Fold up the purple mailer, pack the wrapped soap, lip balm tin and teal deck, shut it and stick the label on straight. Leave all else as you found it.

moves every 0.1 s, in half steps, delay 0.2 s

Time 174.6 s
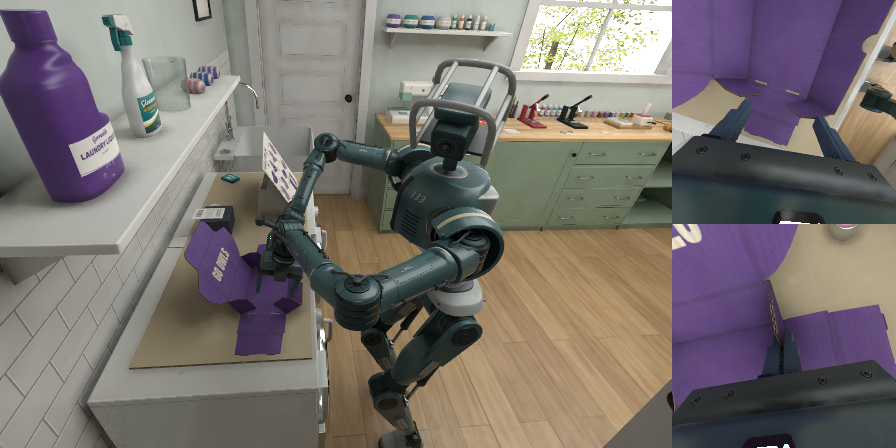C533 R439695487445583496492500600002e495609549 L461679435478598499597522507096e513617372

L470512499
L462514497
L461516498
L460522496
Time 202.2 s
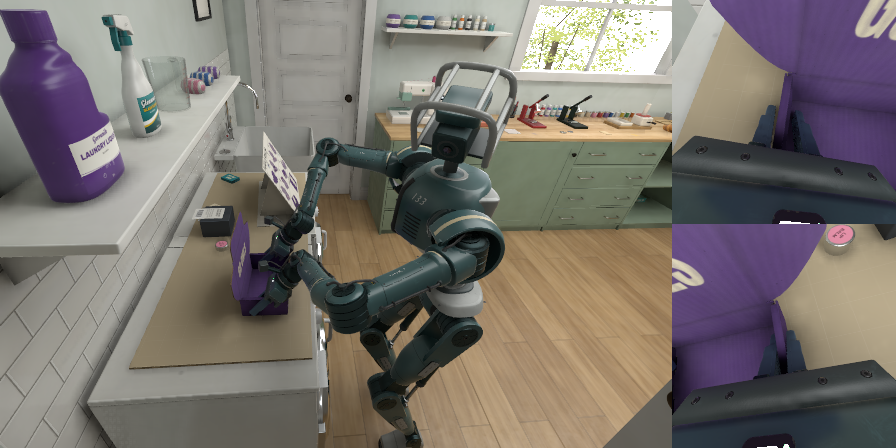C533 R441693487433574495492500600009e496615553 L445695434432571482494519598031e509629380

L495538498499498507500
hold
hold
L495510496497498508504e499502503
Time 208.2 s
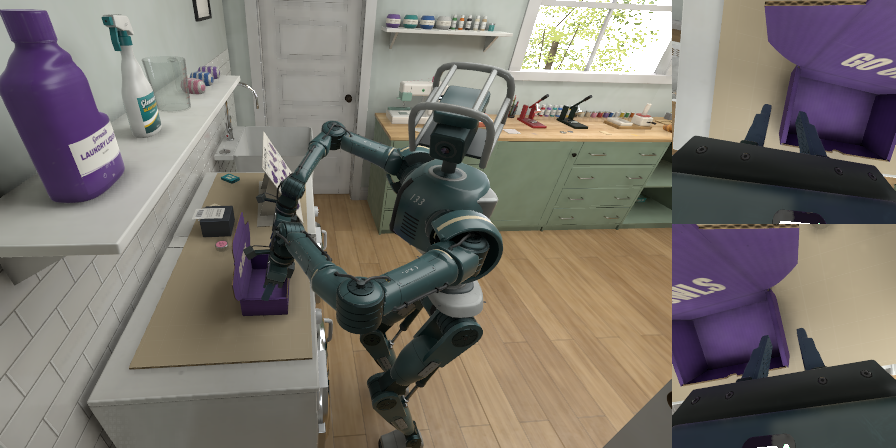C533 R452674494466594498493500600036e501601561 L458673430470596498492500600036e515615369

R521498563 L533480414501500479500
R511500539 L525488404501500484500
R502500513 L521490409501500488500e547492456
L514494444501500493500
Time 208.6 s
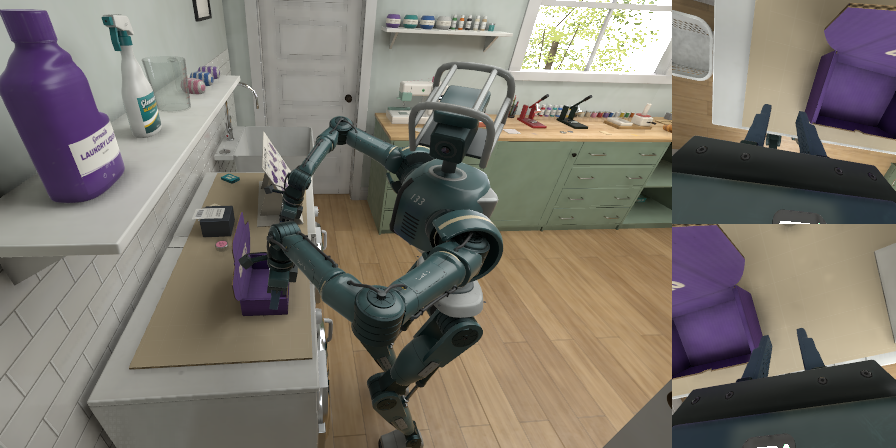C533 R455674507467594498495501600036e507600572 L466667413486599499492500600036e525613358

R500500500 L504498482
hold
hold
R500498500 L500500500
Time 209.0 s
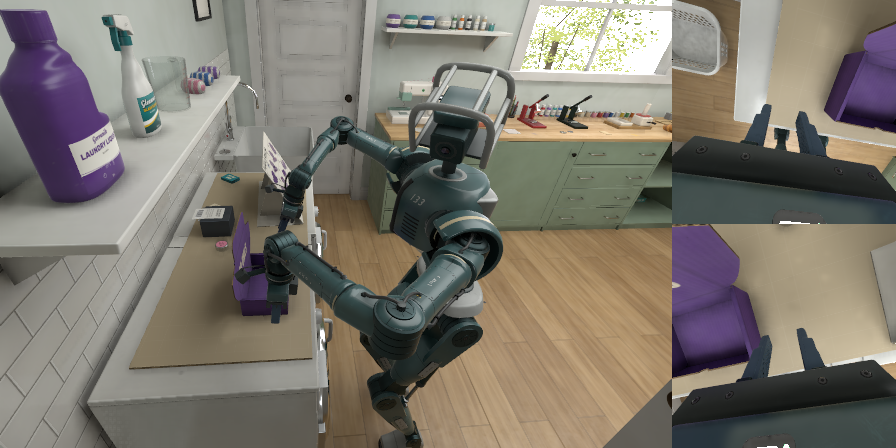C533 R455674507467594498495500600036e508600572 L468667406489599500492499600036e529612355

R500490500e499488498 L500490500e498492501
R500476500e499472498 L498476501e498476501
R500462500e499462498 L500462500e498462501
R500452500e500456500 L500452500e500456500
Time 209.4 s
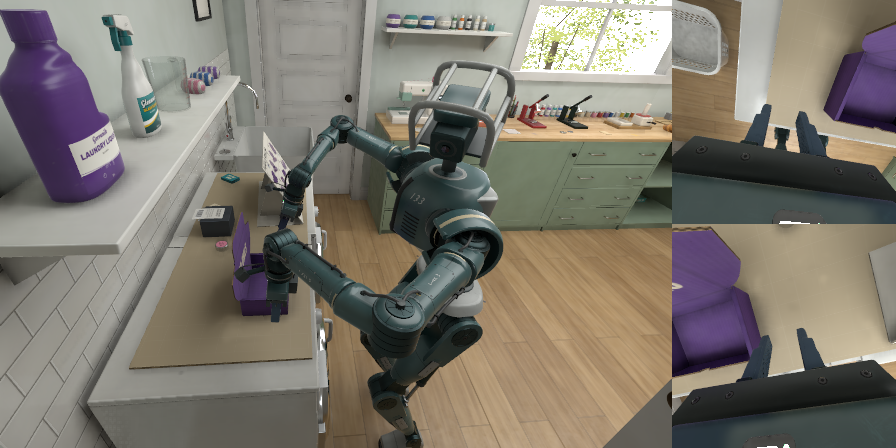C533 R455671507467594498495500600036e508597572 L467664406490599500492499600036e528610355

R500446500e503452501 L500446500e500452500
R500454500e500458500 L500454500e498458501
R500462500e500460500 L500460500e498460501
R500462500e500460500 L500462500e498460501
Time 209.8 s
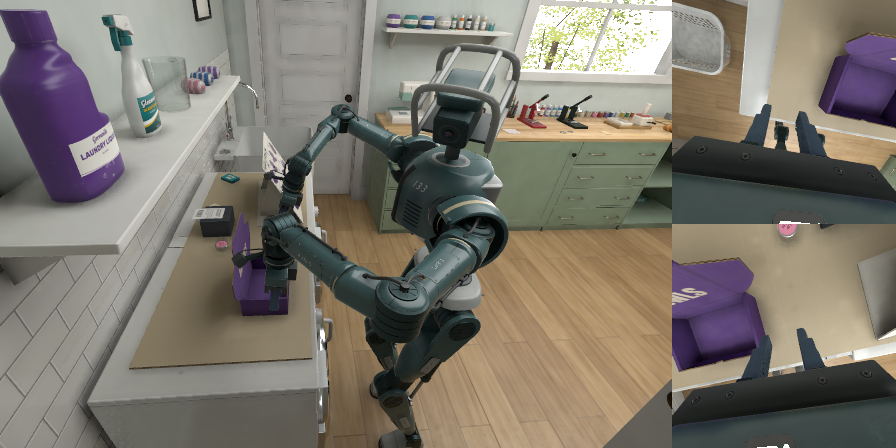C533 R455660507467594498495500600036e508587572 L467653406489599500492499600036e528600355

R500468500e497464499 L500468500e500462500
R500484500e497476499 L500484500e500474500
R500498500
hold
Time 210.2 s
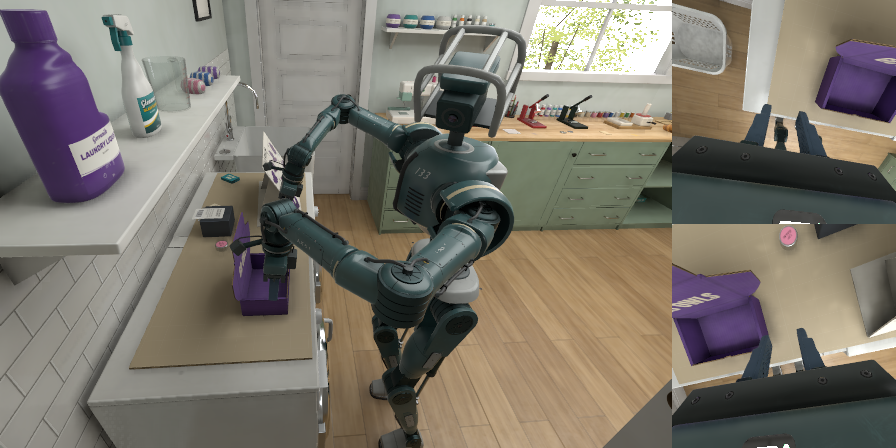C533 R455653507467594498495500600036e507580572 L467646406489599500492499600036e528592355

hold
hold
hold
B499499501
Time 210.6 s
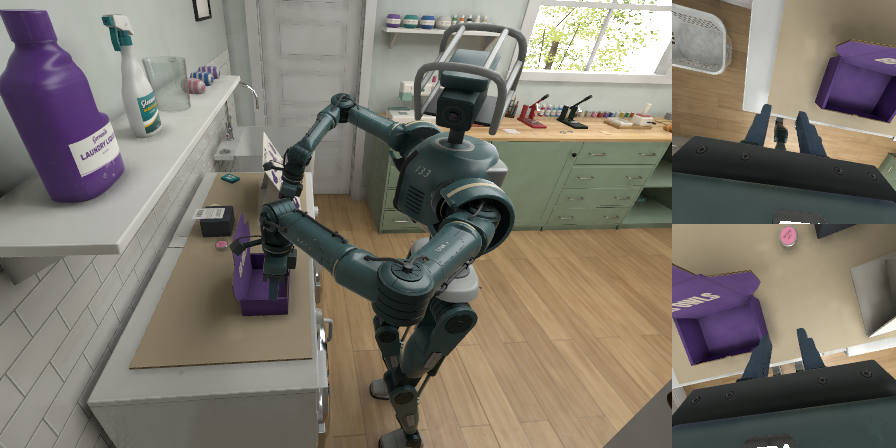C533 R455653507467594498495500600036e507580572 L467647406489599500492499600036e528592355

B498497504
B496494508
B494491512
B493489516
B491486520
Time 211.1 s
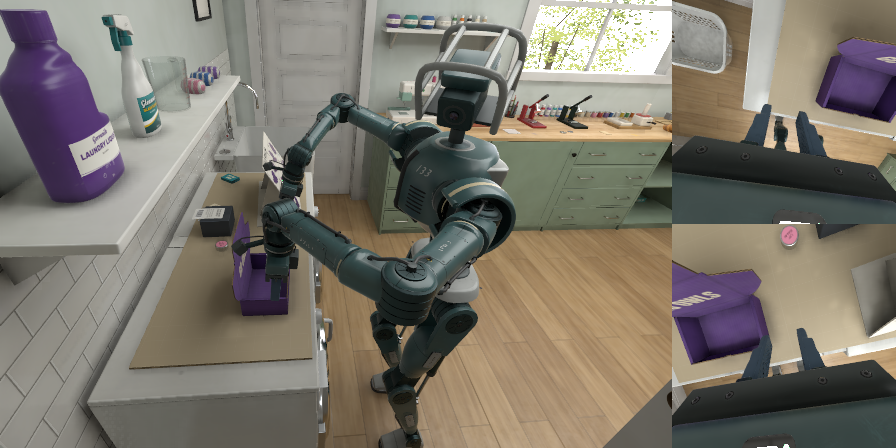C533 R456653506467594498493500600036e507580573 L470647405489599500490499600036e533592356

B490483523
B488481526
L501498502 B486479530
B485476533
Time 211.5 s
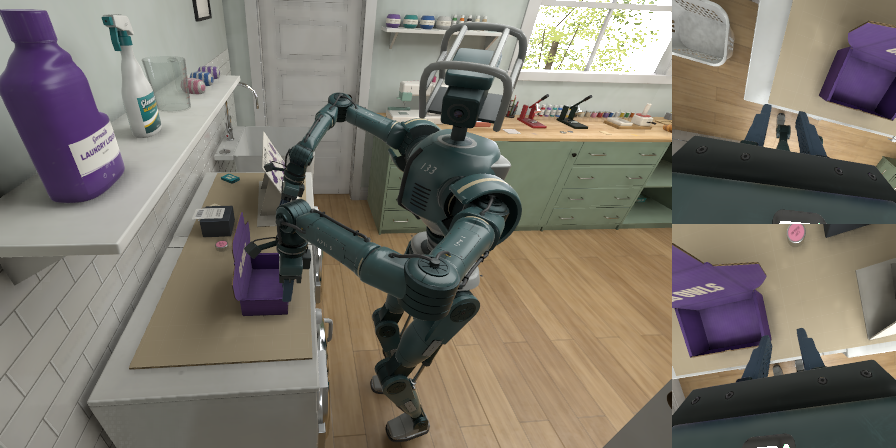C533 R457653505467594495487500599036e504580575 L478647405489599499484499599036e545592360

B484474536
B483472539
B482470542
B481468544
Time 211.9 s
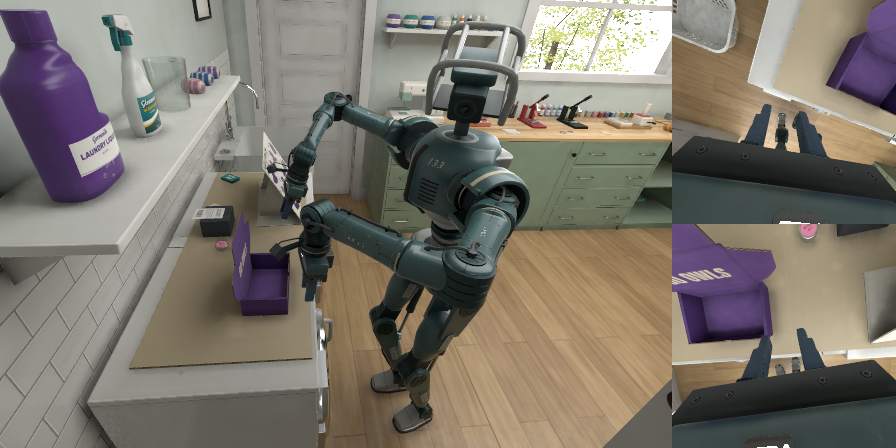C533 R461653503468594492476500597036e499580577 L491646406490599498473499596036e563592368

B480467546
B479466548
B478464550
B477462552
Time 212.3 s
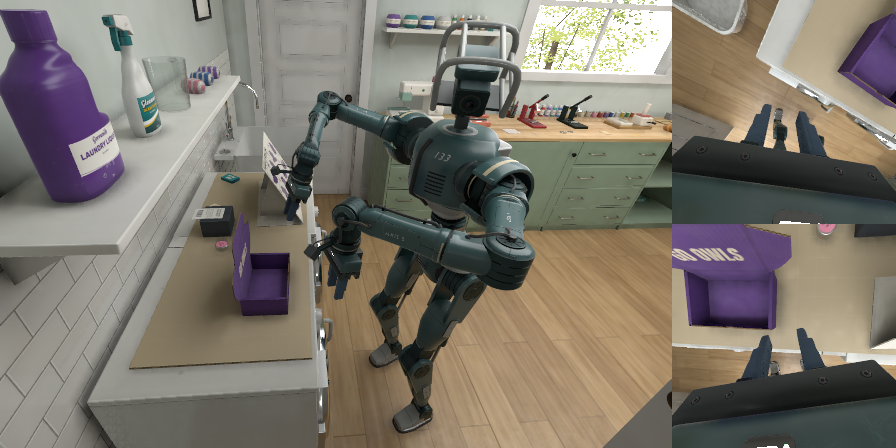C533 R465653500469594487463500593036e492580579 L509646408490599496460499592036e586592382

B477462553
B477461553
B477460554
B476460555
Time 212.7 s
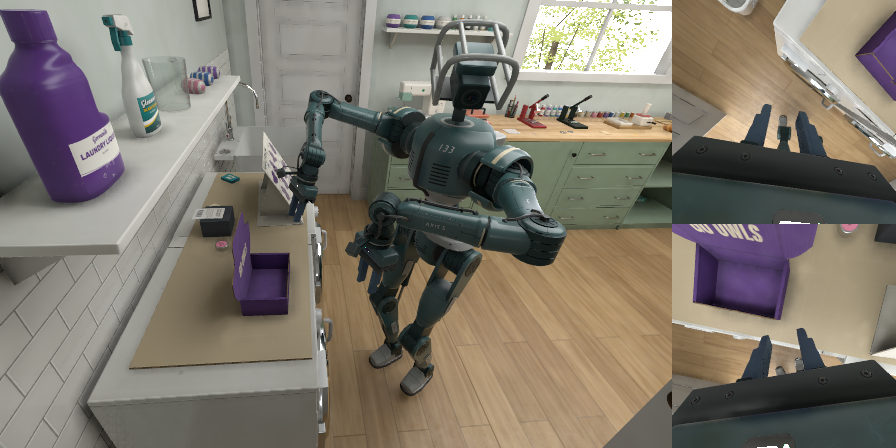C533 R470653498471594483448500586036e484580580 L529646415491599495446499584036e609592401

B476460555
B476460555
B476461555
B477461554
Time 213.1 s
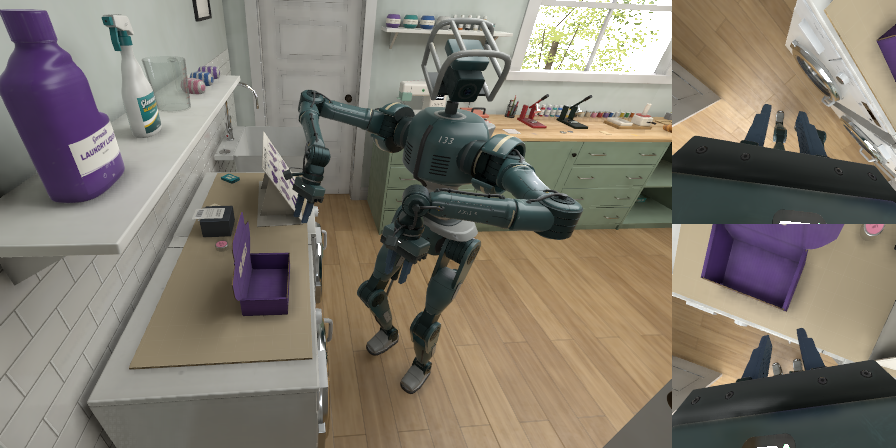C533 R476653497475594478435500576036e475580580 L548646425492599493432499573036e629592425

B477461553
B477462552
B478464551
B479465549
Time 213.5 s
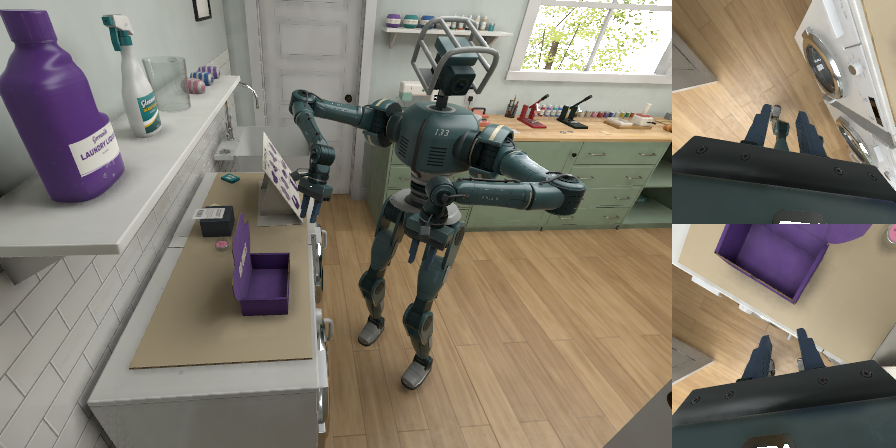C533 R482653497479594474423500563036e467580579 L565646437493599492421499561036e645592452

B480466547
B480467545
B481469543
B482471540
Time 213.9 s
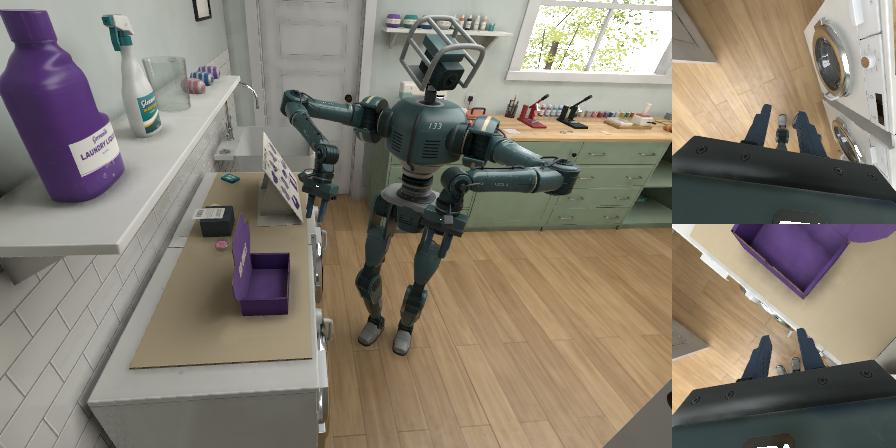C533 R487653497483594471414500551036e460580576 L578646451494599491412499548036e655592477

B483473537
B485476534
B486478531
B487480528
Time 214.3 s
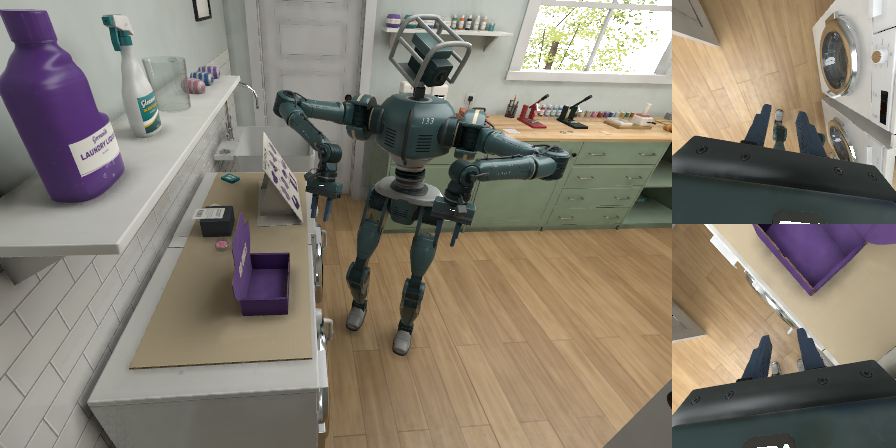C533 R491653498487594469408500540036e455580574 L587646464495599490407499537036e660592498

B489482525
B491485521
B492488517
B494491514
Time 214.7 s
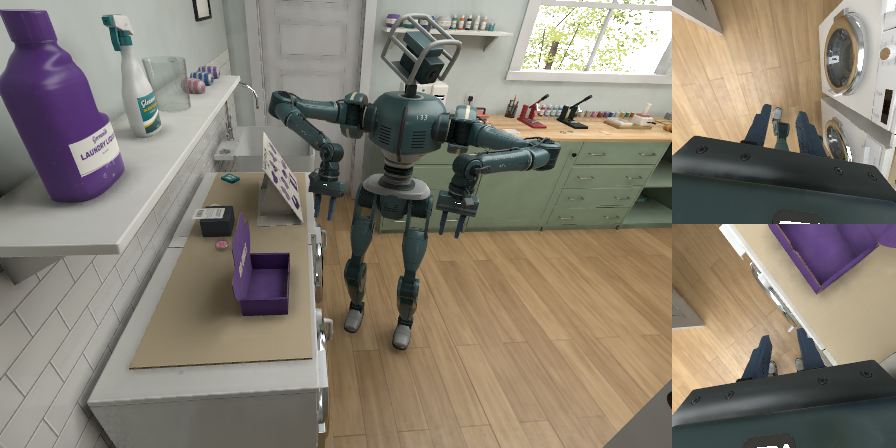C533 R494653499489594468405500532036e452580572 L592646473496599490404499529036e662592512

B495493510
B497495506
hold
hold
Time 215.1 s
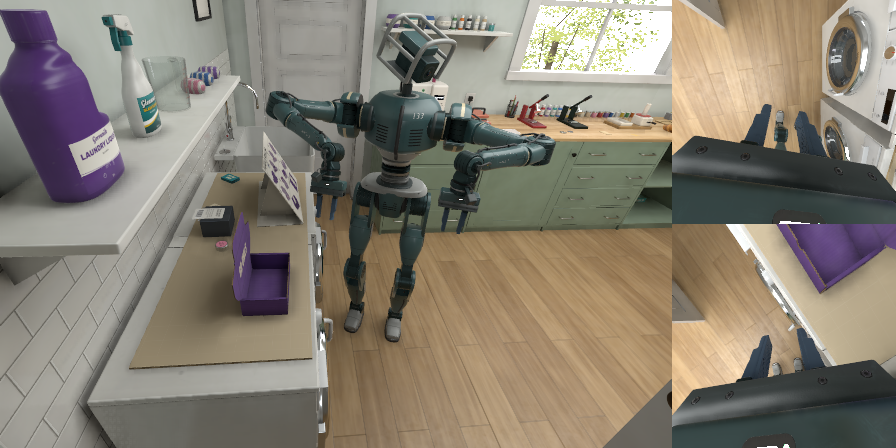C533 R495653500491594468404500529036e451580571 L594646477497599490403499526036e663592518

hold
hold
hold
R467480519519498497540
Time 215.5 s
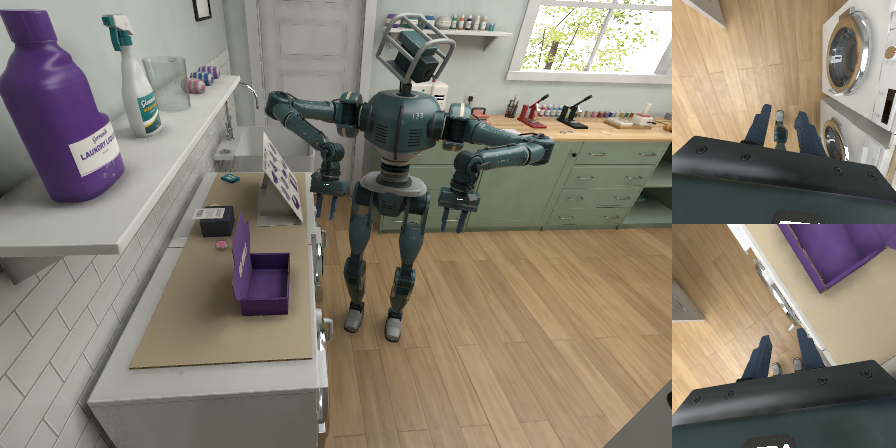C533 R495653500491594468404500529036e451580571 L594646477497599490403499525036e663592518

R435462540537496493540
R419470552534496492540
R412490556526498494540
R407502556521500496540e469510558
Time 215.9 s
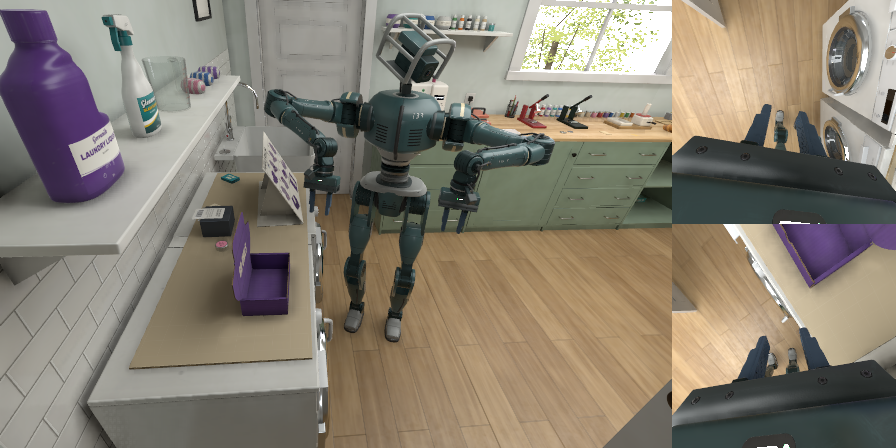C533 R485648505494599484404499527052e446579578 L594646477497599490403499525036e663592518

R406508554517500498534e474508558
R406510552513502498500
R405510551511502499500
R404510549510502502500
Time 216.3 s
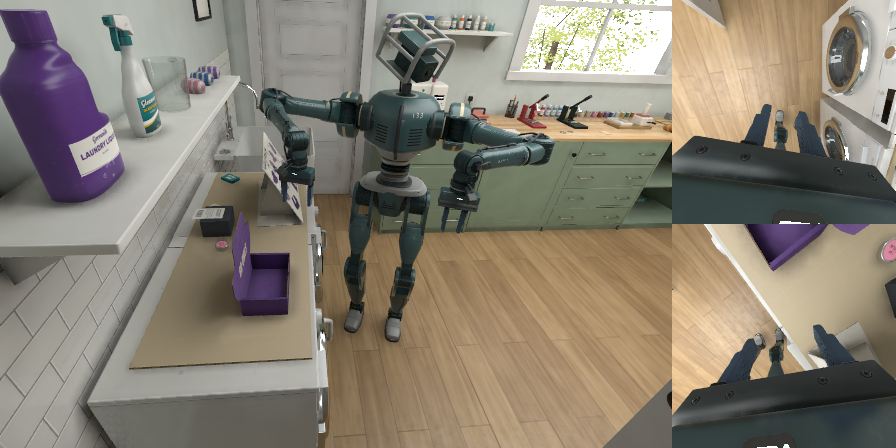C533 R465649518498600498404498526088e440582591 L594646477497599490403499525036e663592518

R405512548507502501500
R405512548505502502500e489514548
R405510548505504502500e492510542
R407510547503506501500e493516544
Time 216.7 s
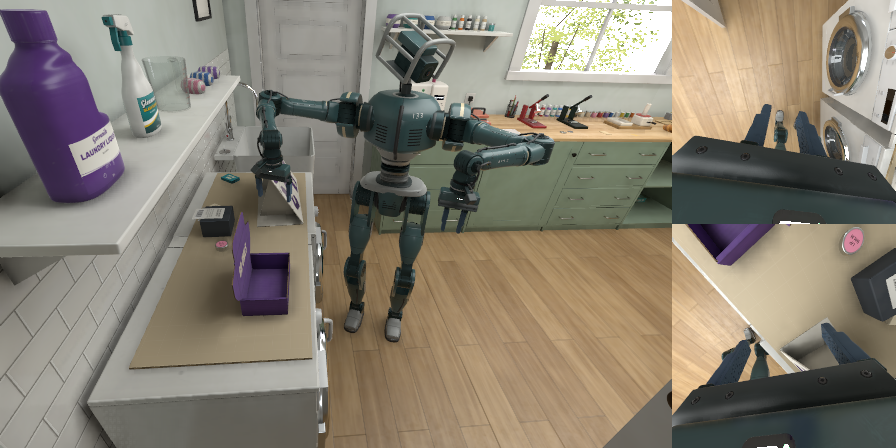C533 R443651529498600505404497528100e436587603 L594646477497599490403499525036e663592518

R406512550501506502500e494520541
R407514552499504503500e497518547
R411516554497506504500e498516544
R416518556496508505500
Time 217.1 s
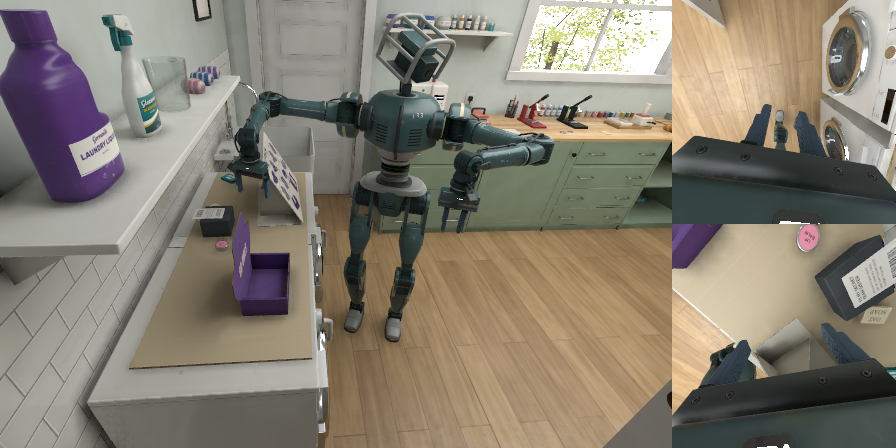C533 R422654540498600507405496531100e435591612 L594646477497599490403499525036e663592518

R418522560494508505500
R423526564491508505500
R428530566489508505500
R431538567487510505500
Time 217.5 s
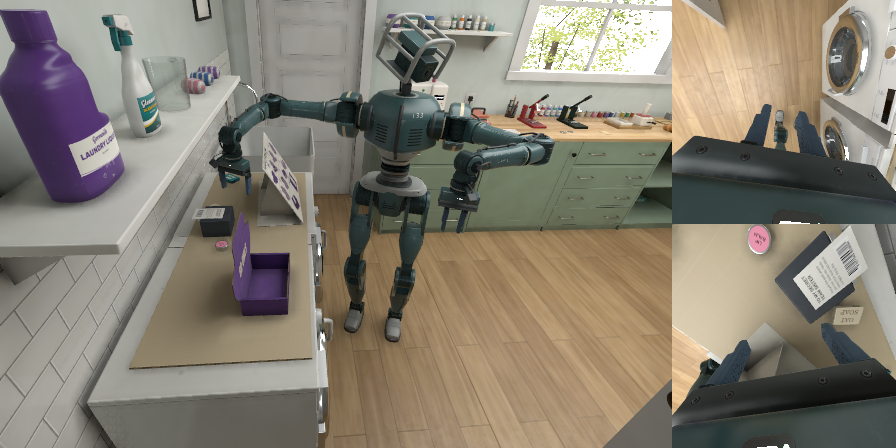C533 R404658554495600503407495537100e435595623 L594646477497599490403499525036e663592518

R435544567485510505500
R438550567485510505500
R440556564482512505500
R445564555480514505500
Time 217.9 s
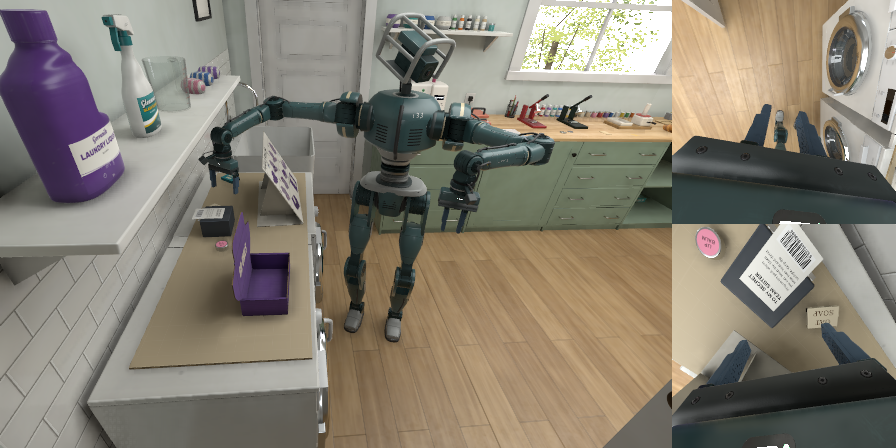C533 R389667569492599493410496543100e437600634 L594646477497599490403499525036e663592518

R450566548479512506500
R466544531485508505500
R484518513
R496504500498502501500
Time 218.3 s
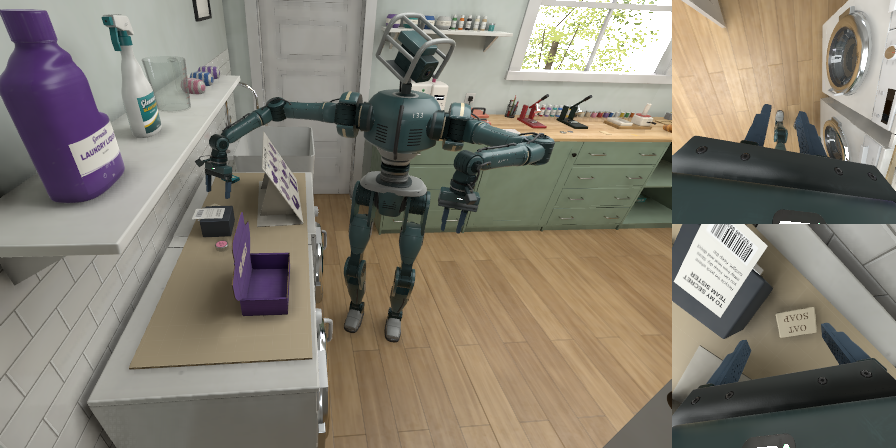C533 R377681581487597479414500552100e439601638 L594646477497599490403499525036e663592518

hold
hold
hold
hold
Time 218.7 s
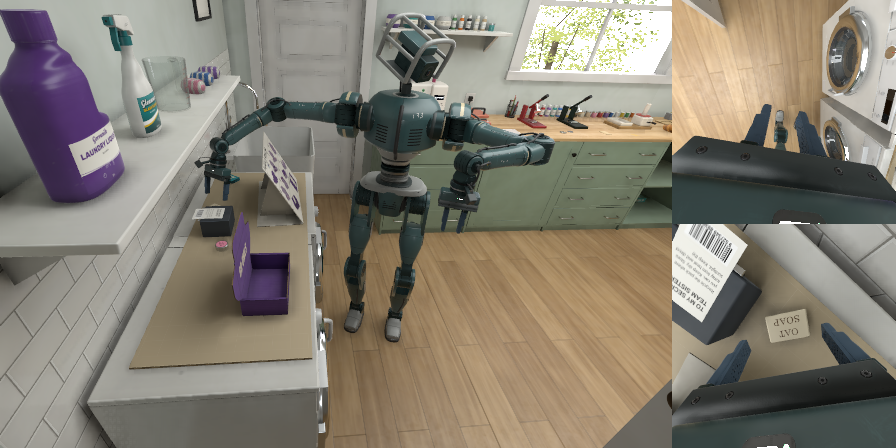C533 R376682582486597478415500553100e439601638 L594646477497599490403499525036e663592518

R502500499
hold
R502500499
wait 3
R496526502500502500491
R492552502
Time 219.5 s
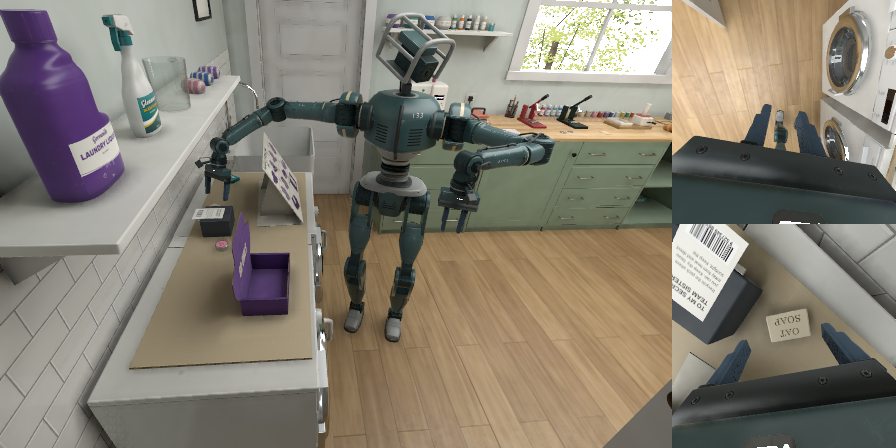C533 R376682581486597478415500553100e439601638 L594646477497599490403499525036e663592518

R489558496500502500500
R491554491e487500444
R493546490
R494536492
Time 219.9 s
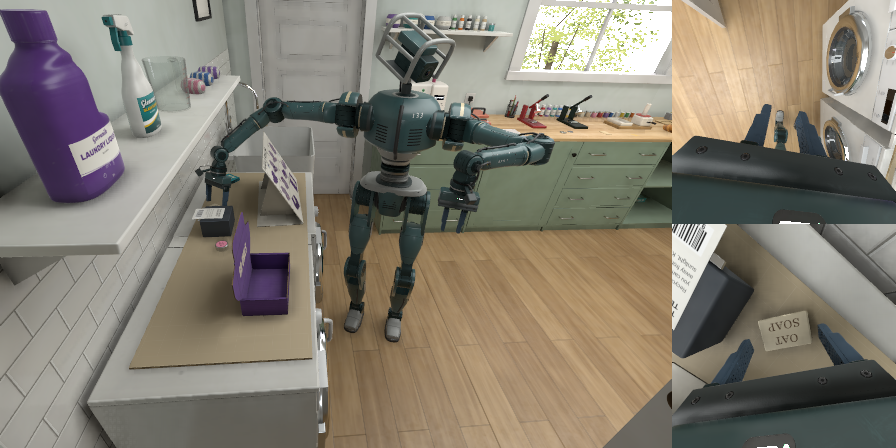C533 R375694581486597478416500554091e436600627 L594646477497599490403500525036e663592518

R497520495e500516487 Le502500499
Re502514504
hold
R498500501500500500478
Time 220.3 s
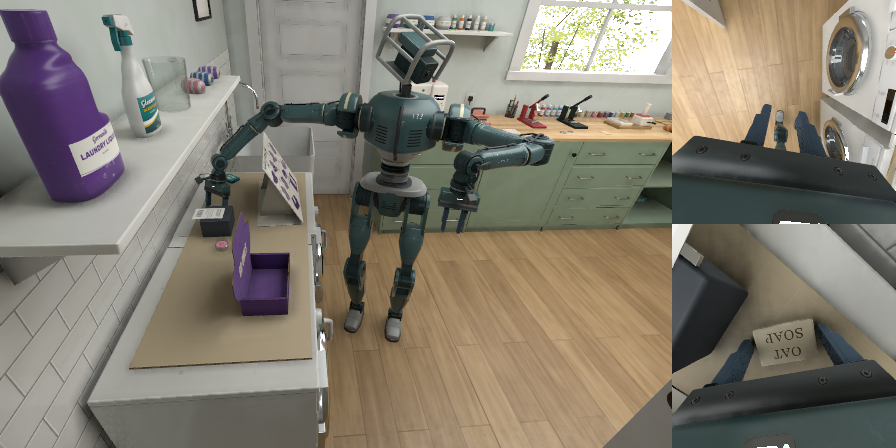C533 R374699579486597478416500554091e435603623 L594646477497599490403499525036e663592518

hold
hold
hold
hold
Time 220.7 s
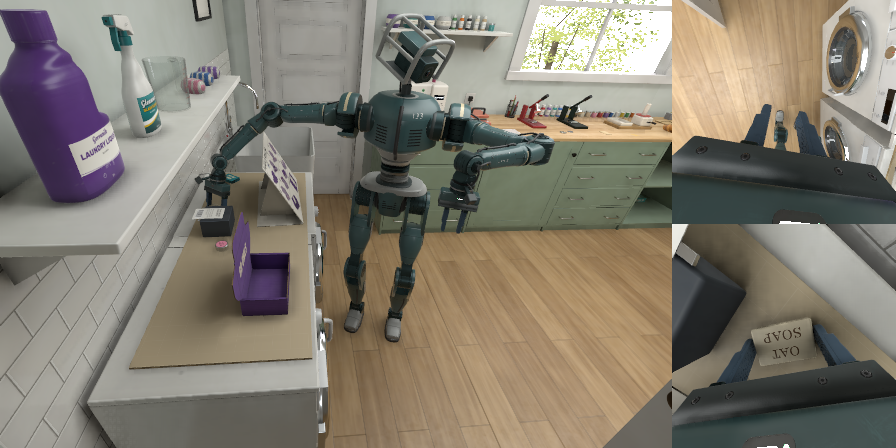C533 R374699580486597478416500554075e435603622 L594646477497599490403499525036e663592518

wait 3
R505454502501500497500
R510410502502500495500
R518396495506502490500
R523402484512502485500
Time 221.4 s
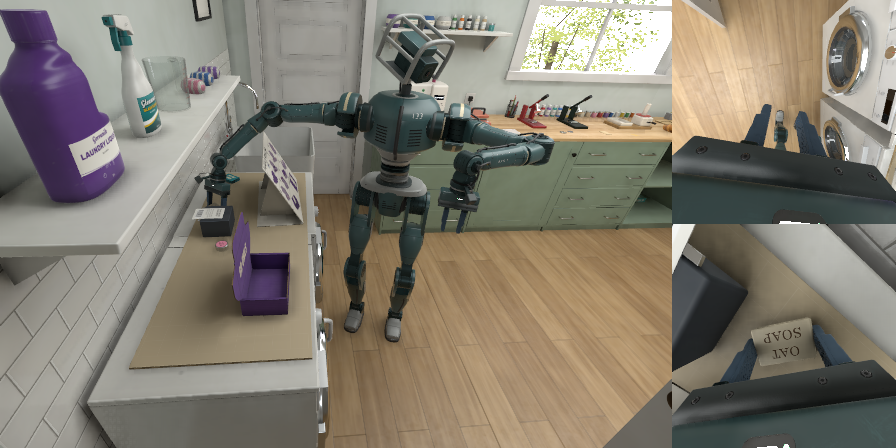C533 R374692580487597479416501554075e436601629 L594646477497599490403500526036e663592518

R522420455513504482500
R522438428512506483500
R524456411512508487500
R528472405512510492500
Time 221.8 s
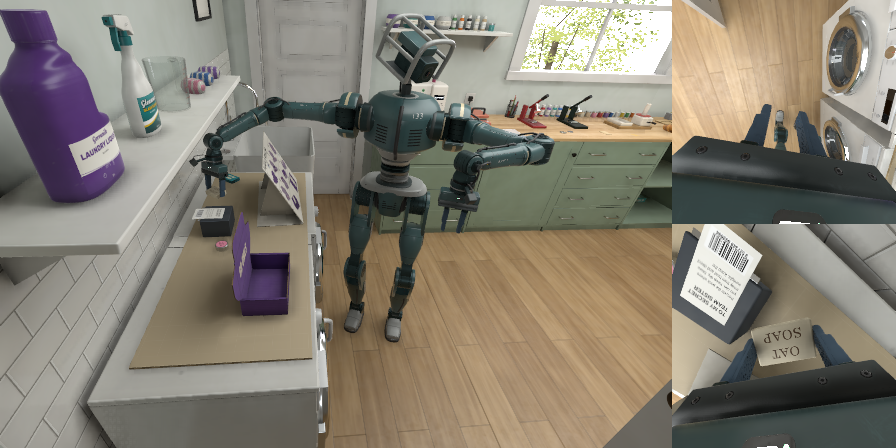C533 R379673573498599486418506557075e436599626 L594646477497599490403500525036e663592518

R532482405508512494500
R540486406507514496500
R549488410506516499500
R558488416504518500500
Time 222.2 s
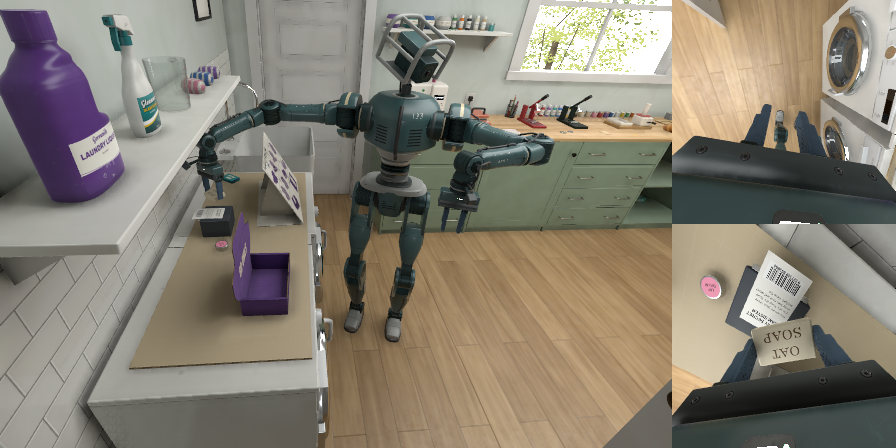C533 R386667552503600494424506564075e435598608 L594646477497599490403500525036e663592518

R567484424502518504500
R574482433502520504500e505482479
R580478446501524506500
R587474456499526507500
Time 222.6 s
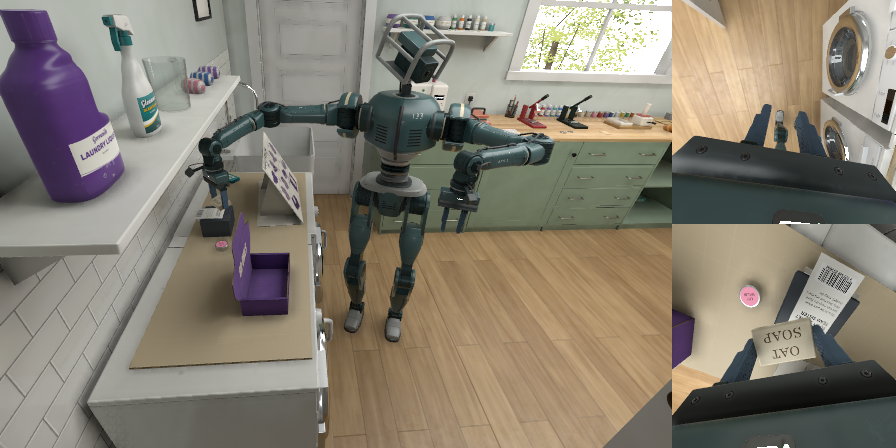C533 R399664534500600497433502574075e436595600 L594646477497599490403500525036e663592518

R592474469500528509500
R593476480498530510500
R596484490496534513500
R595498501494538514500e500488504
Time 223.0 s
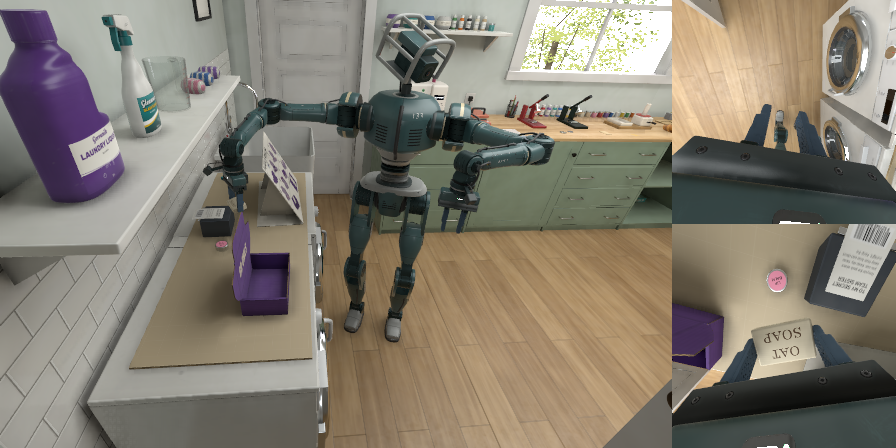C533 R419659525492600497450498586075e436592600 L594646477497599490403500525036e663592518

R588524509491542518500
R573544515491540518500
R542534512494524510500
R513512504
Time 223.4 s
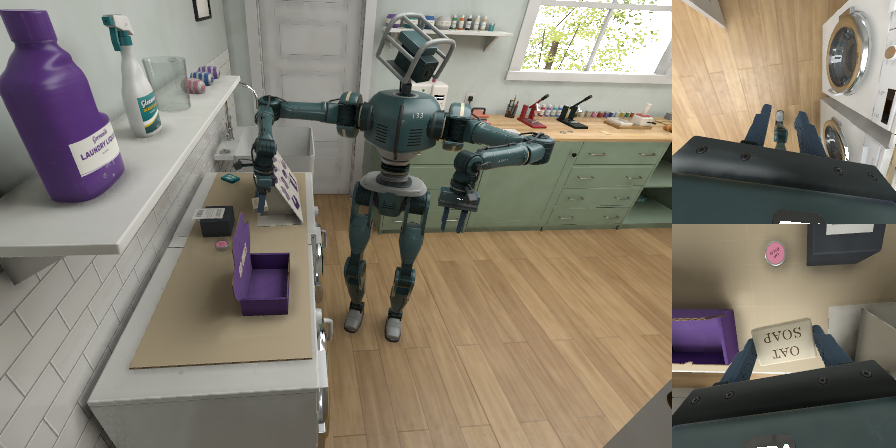C533 R439661526477597496477499597075e436592600 L594646477497599490403499525036e663591518

hold
hold
hold
hold
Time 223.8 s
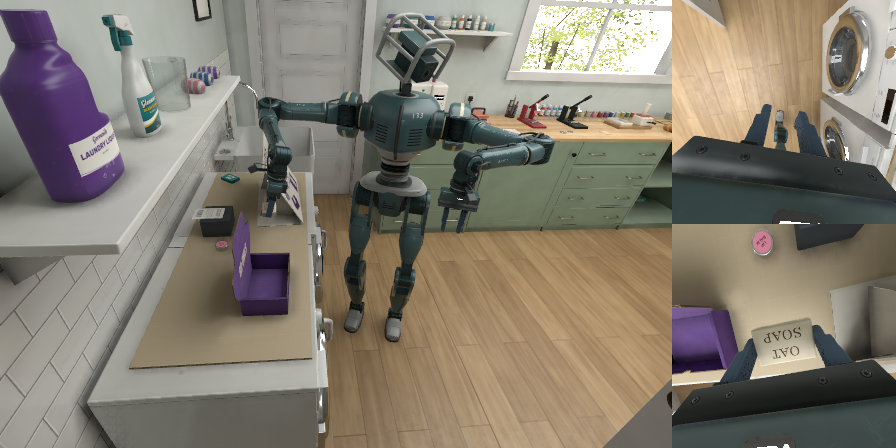C533 R442664526474597495483500599075e436592600 L594646477497599490403499525036e663591518

R498500501
hold
R498498501
hold
R500500500500502500500
R500500500
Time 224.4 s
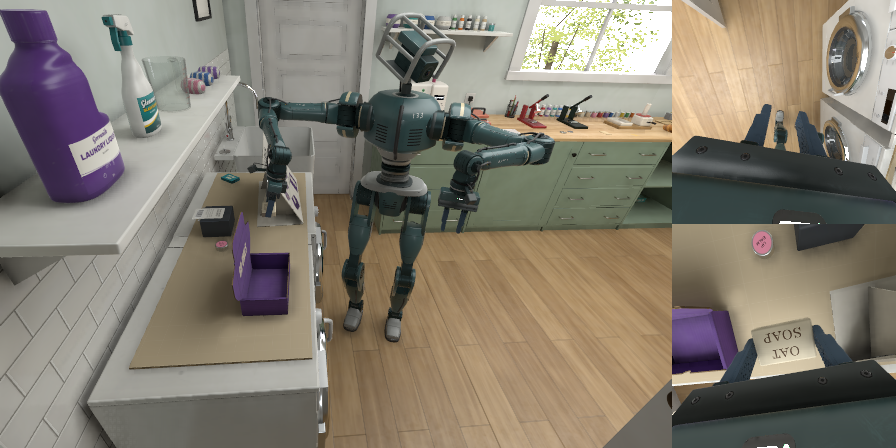C533 R442664527475597495483500599075e436592600 L594646477497599490403499525036e663591518

B504501503
B514504510
B529509520
B542513529
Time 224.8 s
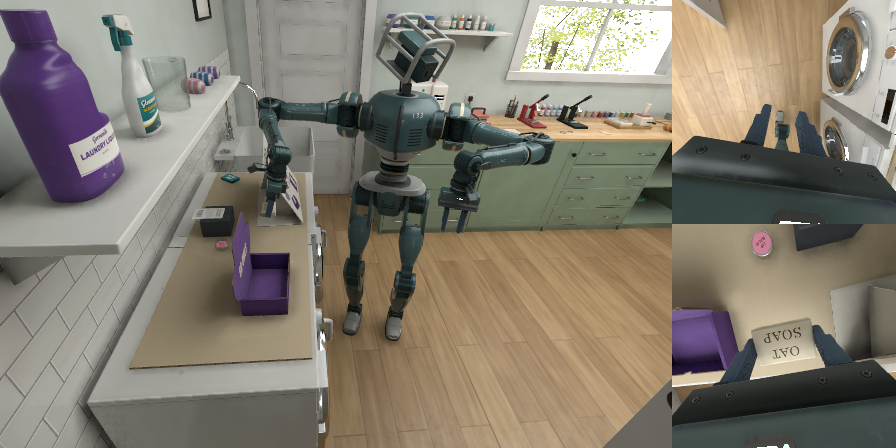C533 R442664525475597495483501599075e436592596 L595646477497599490403500525036e664591517

B549515535
B552516537
B549516535
B541513530
